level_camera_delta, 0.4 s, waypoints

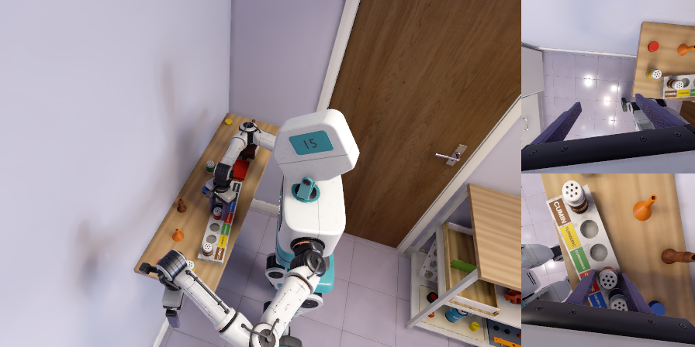R -77 1285 858, -7 99 -10, -78 0 62, 58. L -155 1100 395, 0 100 0, 7 0 100, 128. Base. Camera 1335, 7 76 65, 100 -9 0

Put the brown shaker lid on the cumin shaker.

R501450522500500500500
